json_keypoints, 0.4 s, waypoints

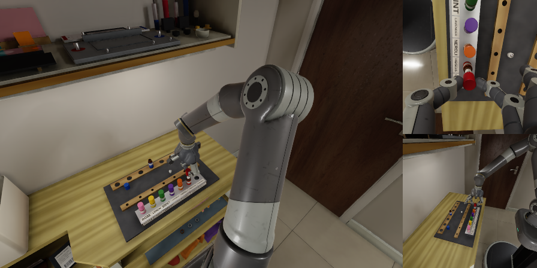R 514 -150 142, 7 0 -100, 99 7 7, 18, tips 0 -23 175, 30 97 176, 0 18 178, -30 96 176. Base. Camera 11 109 841, 64 -42 -65, -56 -83 0
{"arm": {"points": [505.5, -150.3, 261.6, 495.0, -151.2, 140.5, 532.8, -148.4, 143.2], "thumb": [0.0, -22.9, 175.5], "index": [30.3, 97.3, 175.7], "middle": [0.0, 18.4, 177.9], "ring": [-30.3, 95.8, 176.1]}, "base": [0.0, 0.0, 0.000]}

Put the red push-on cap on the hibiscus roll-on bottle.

{"arm": {"points": [506.7, -149.0, 253.7, 502.3, -149.5, 133.2, 525.4, -147.8, 134.6], "thumb": [0.0, -14.0, 172.1], "index": [30.3, 96.8, 175.9], "middle": [0.0, 4.6, 173.1], "ring": [-30.3, 95.5, 176.3]}}
